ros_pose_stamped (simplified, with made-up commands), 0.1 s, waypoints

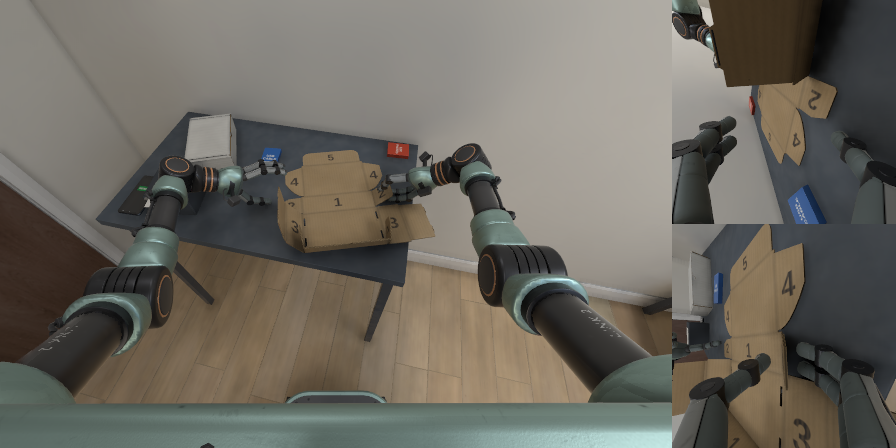R 678 -148 815, 23 70 -67, 8 -70 -71, 28, tips 0 -23 145, 12 22 147, -12 22 146. L 667 172 850, 30 -83 -47, -16 44 -88, 104, tips 0 61 145, 12 -60 147, -12 -61 147. Base. Head 0 55. Camera 127 0 1444, 57 0 -82, 0 -100 0
right_pose: {position: {x: 0.6783, y: -0.1482, z: 0.8151}, orientation: {x: -0.914, y: 0.006, z: -0.124, w: 0.386}}
right_gripper: {position: 0.0282}
right_thumb: {thumb_x: 0.0000, thumb_y: -0.0233, thumb_z: 0.1453}
right_index: {index_x: 0.0115, index_y: 0.0216, index_z: 0.1467}
right_middle: {middle_x: -0.0115, middle_y: 0.0224, middle_z: 0.1465}
left_pose: {position: {x: 0.6670, y: 0.1718, z: 0.8503}, orientation: {x: -0.149, y: 0.845, z: -0.506, w: 0.090}}
left_gripper: {position: 0.1044}
left_thumb: {thumb_x: 0.0000, thumb_y: 0.0612, thumb_z: 0.1453}
left_index: {index_x: 0.0115, index_y: -0.0599, index_z: 0.1471}
left_middle: {middle_x: -0.0115, middle_y: -0.0607, middle_z: 0.1465}
base: {forward: 0.0000, left: 0.0000, turn_left: 0.000}
head: {pan: -0.001, tilt: 0.960}

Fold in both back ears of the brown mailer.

right_pose: {position: {x: 0.6781, y: -0.1483, z: 0.8151}, orientation: {x: -0.913, y: 0.004, z: -0.130, w: 0.387}}
right_gripper: {position: 0.0170}
right_thumb: {thumb_x: 0.0000, thumb_y: -0.0183, thumb_z: 0.1453}
right_index: {index_x: 0.0115, index_y: 0.0166, index_z: 0.1467}
right_middle: {middle_x: -0.0115, middle_y: 0.0174, middle_z: 0.1465}
left_pose: {position: {x: 0.6672, y: 0.1712, z: 0.8502}, orientation: {x: -0.149, y: 0.845, z: -0.506, w: 0.090}}
left_gripper: {position: 0.1043}
left_thumb: {thumb_x: 0.0000, thumb_y: 0.0615, thumb_z: 0.1456}
left_index: {index_x: 0.0115, index_y: -0.0603, index_z: 0.1471}
left_middle: {middle_x: -0.0115, middle_y: -0.0604, middle_z: 0.1472}
base: {forward: 0.0004, left: 0.0001, turn_left: 0.000}
head: {pan: 0.011, tilt: 0.961}
